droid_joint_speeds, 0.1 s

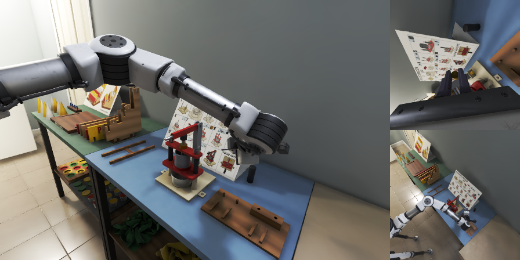R joints 13 106 113 83 -62 -97 -35, 775 -375 190, 74 35 -58, -49 -31 -81, 16. Torso joints 643. Base. Camera 248 -458 456, 85 37 -38, 42 -91 6

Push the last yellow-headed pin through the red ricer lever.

[-0.09, 0.18, 0.27, 0.00, -0.14, -0.23, 0.96, 1.00, 0.002, 0.000, 0.000, 0.00]
